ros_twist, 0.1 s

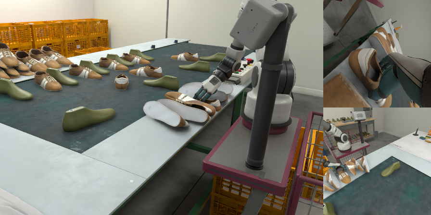R 598 -303 19, 50 3 -87, 1 100 4, 66, tips 15 9 124, 21 89 125, 4 89 125, -12 84 121. Camera 149 905 477, 45 -82 -36, -87 -49 4

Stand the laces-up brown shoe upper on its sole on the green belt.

twist: {linear: {x: 0.023, y: -0.013, z: 0.134}, angular: {x: 0.00, y: 0.00, z: 0.00}}
gripper: {position: 0.049}
thumb: {thumb_x: 0.000, thumb_y: 0.000, thumb_z: 0.000}
index: {index_x: -0.003, index_y: -0.016, index_z: -0.005}
middle: {middle_x: 0.000, middle_y: 0.000, middle_z: 0.000}
ring: {ring_x: 0.000, ring_y: -0.015, ring_z: 0.000}
